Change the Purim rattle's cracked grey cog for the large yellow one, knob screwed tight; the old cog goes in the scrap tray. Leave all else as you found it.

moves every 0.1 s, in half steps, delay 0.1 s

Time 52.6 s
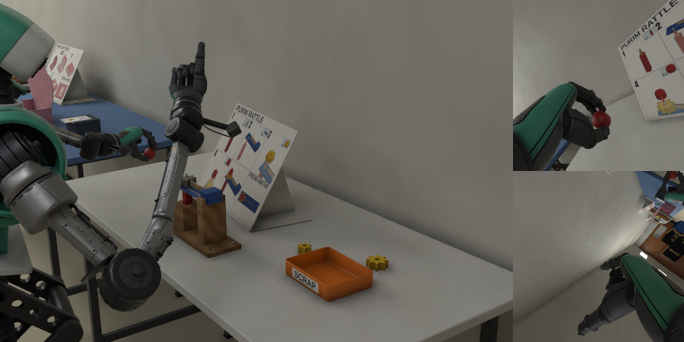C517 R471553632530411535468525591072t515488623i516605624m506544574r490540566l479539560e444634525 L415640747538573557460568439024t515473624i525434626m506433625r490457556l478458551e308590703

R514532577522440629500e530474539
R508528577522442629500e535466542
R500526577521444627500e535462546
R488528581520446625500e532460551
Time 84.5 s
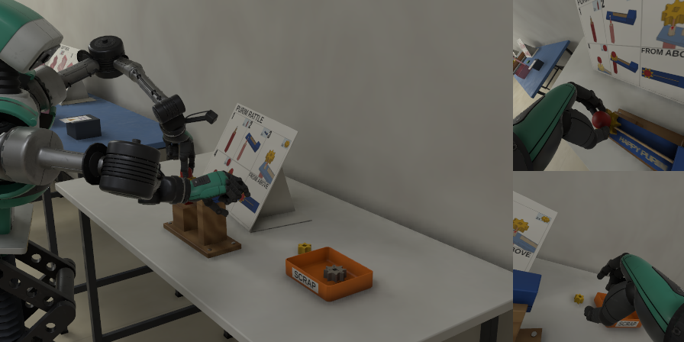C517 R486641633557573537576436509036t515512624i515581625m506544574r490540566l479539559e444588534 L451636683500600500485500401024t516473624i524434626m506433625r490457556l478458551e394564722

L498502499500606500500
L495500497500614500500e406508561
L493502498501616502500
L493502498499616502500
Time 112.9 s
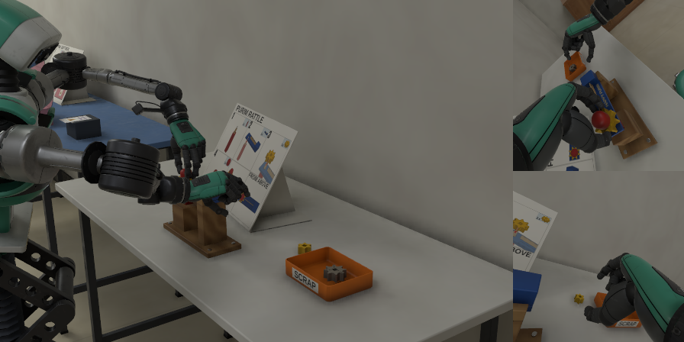C517 R486641633557573537576436509036t515512624i515581625m506544574r490540566l479539559e444587534 L450636684499600501432499573042t515482624i524425625m506425625r490460566l479461560e362576740

L499498496499410498500
Re502500499 L499498496500410500500e494510502
Re500500500 L499496498499408498500e511522501
L500498500499400498500
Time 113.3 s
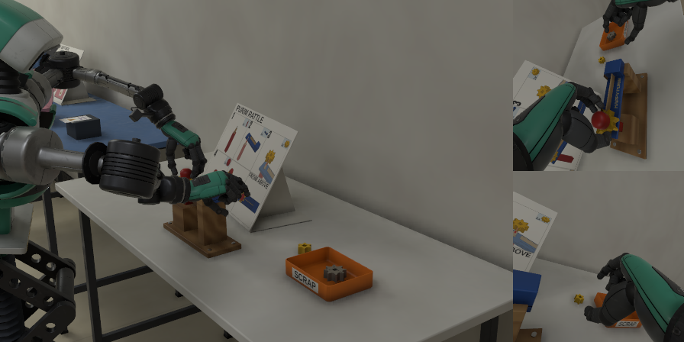C517 R486640633557573537576436509036t515512624i515581625m506544574r490540566l479539559e444587534 L450636683499600500402499519042t515482624i524425625m506425625r490460566l479461560e360577741

L502498499501392498500
L502498499502386499500
L502498499502382499500m500501500
L502498501502382499500t500495500i500505500m500505500e611480451
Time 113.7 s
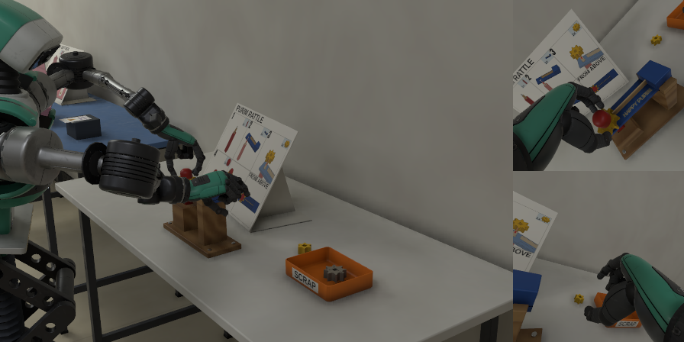C517 R486640633557573537576436509036t515512624i515581625m506544574r490540566l479539559e444587534 L450636683500600499416500446042t515482624i524425625m506425625r490460566l479461560e375575736

L500500500502382499500
L498500501502388501500t500495500i500505500m500505500e593488441
L498500499501398502500t500496500i500505500m500505500e579492441
L500498500501420502500t500496500i500505500m500505500
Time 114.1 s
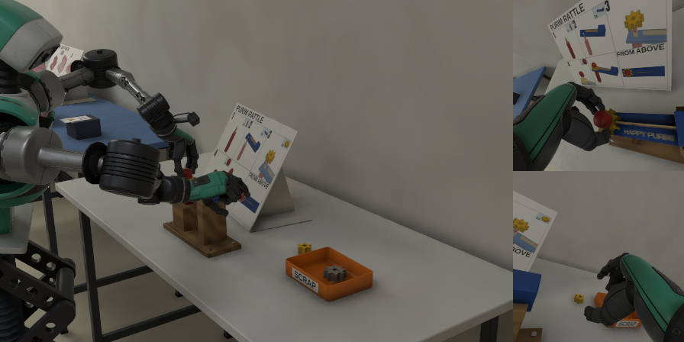C517 R486641633557573537576436509036t515512624i515581625m506544574r490540566l479539559e444588534 L450636683501600499477500403031t515477624i524431625m506431625r490460566l479461560e393573725

L500498500501444502500t500496500i500505500m500505500
L498500501501476502500t500496500i499505500m500505500
L498500499501508502500t501496499i499502499m500502499
L498500499501542502500t502489497i499504498m500505497r500500498l500500498
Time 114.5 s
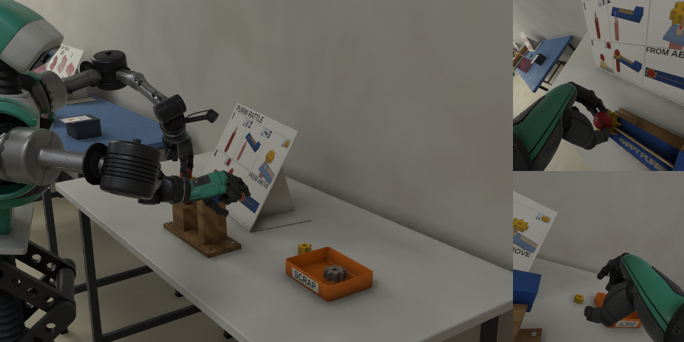C517 R486640633557573537576436509036t515512624i515581625m506544574r490540566l479539559e444587534 L450636683501600500498500400026t515476625i524434626m506434626r490460566l479461560e397574722

L498500499501568502500t502482495i499508497m500508496r500500497e461490530
L498498501500588500500t501482495l501500497
L498498501500602500500t500483495i498510497m500508497r500500497
L498498499500608500500t499483495r500500497l501499497e406504557
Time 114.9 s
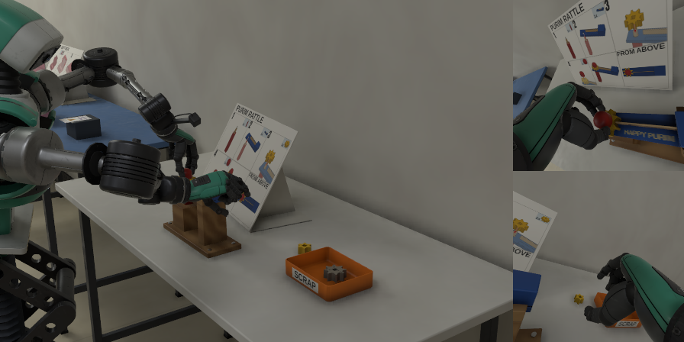C517 R486641633557573537576436509036t515512624i515581625m506544574r490540566l479539559e444587534 L450636684500600500438500422024t517473624i524434625m506434625r490460563l479461556e386573730

L498498499500610500500
L497498497500610500500i499510498r500500497l500500498
L498498499500612500500r500499497l500500498
L498500499500608500500e418520524
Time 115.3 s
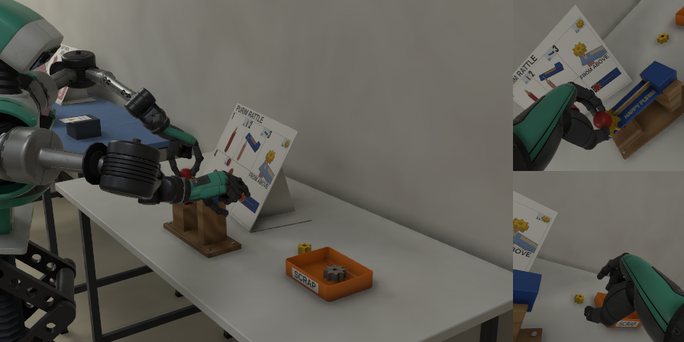C517 R486641633557573537576436509036t515512624i515581625m506544574r490540566l479539559e444587534 L450636683499600501403499477024t515473624i524434625m506434625r490460560l479460554e367576739

L498500499498602501500m499509497r500499497l500499498
L498500499498596501500
L499500498498594501500
L500500500498592501500r500499499l500499499
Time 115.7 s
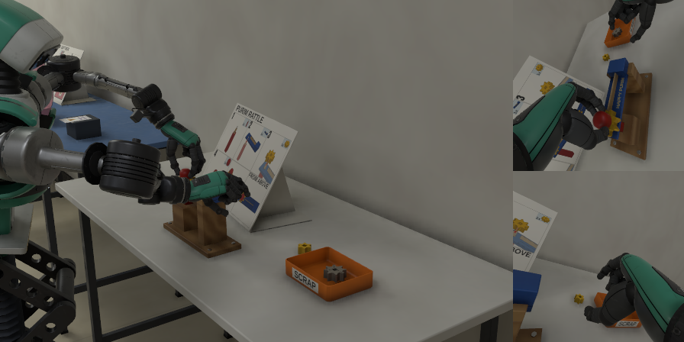C517 R486641633557573537576436509036t515512624i515581625m506544574r490540566l479539559e444587534 L450636683500600501410499543024t514473624i524434625m505434625r490459557l479459552e359579741

L500500500498594501500
L500502500500598500500e543500491
L500502500501602502500t502484496r499499499
L500502500501606502500
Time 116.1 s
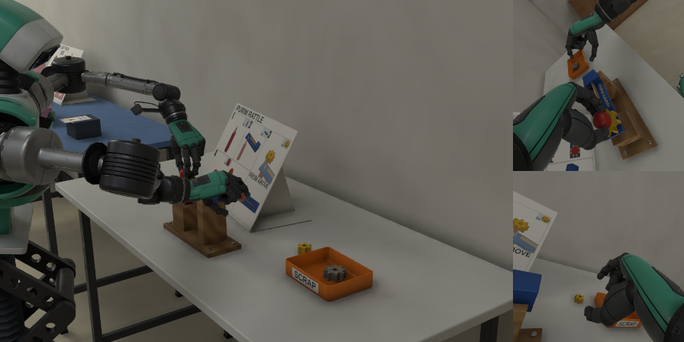C517 R486640633557573537576436509036t515512624i515581625m506544574r490540566l479539559e444587534 L450636683500600501456499590024t515473624i524434625m505434625r490458556l478458551e367579739

L500502500501610502500e587502470
L499502498501610502500
L499502498501606502500
L499502498501598502500e579502456
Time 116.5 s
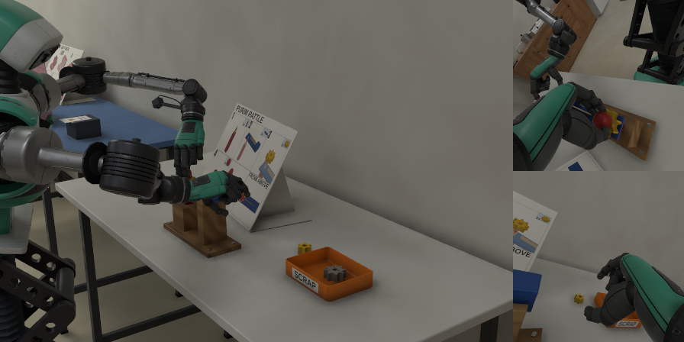C517 R486641633557573537576436509036t515512624i515581625m506544574r490540566l479539559e444587534 L450636683501600499537500593024t516474624i524435625m505435625r489458556l478458551e383580733

L500502500501578502500
L500500500502556501500t500482495m501507498r500499500
L498500501502532501500
hold
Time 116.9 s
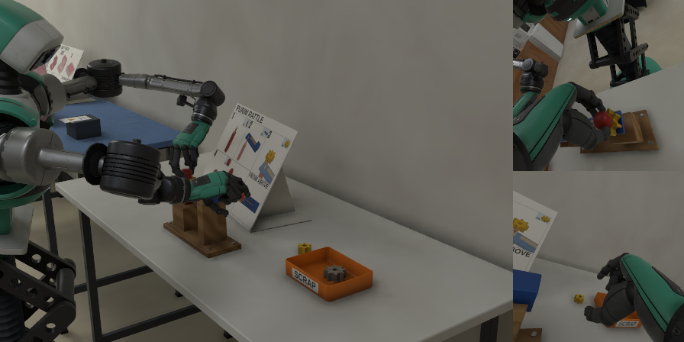C517 R486641633557573537576436509036t515512624i515581625m506544574r490540566l479539559e444587534 L450636683500600499566501575024t516474624i524435625m506435625r490457556l478458551e393580727

hold
Lt498484496i499508498m500506498
Lt499493498i499503499m500503499
L498502501502488499500t500501500i500499500m500499500
L498502501502470499500t500501500
